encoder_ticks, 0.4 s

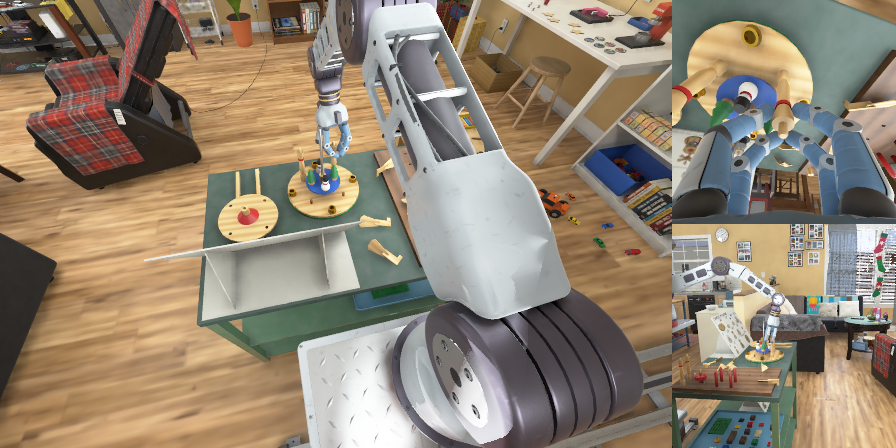R joints -3 64 63 -3 68 80, 888 24 135, -25 -6 -97, 26 -97 -1, 18, tips 18 -17 146, 18 17 146, -18 8 146, -18 -8 146. Torso joints 504. Base. Camera 230 174 703, 55 -13 -82, -22 -98 0
2012,2776,2767,2015,2816,2953,18,18,-17,146,18,17,146,-18,8,146,-18,-8,146,504,0,0,2048

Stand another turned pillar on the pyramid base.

2012,2776,2768,2015,2816,2953,32,18,-25,146,18,24,146,-18,22,146,-18,-22,146,504,0,0,2048
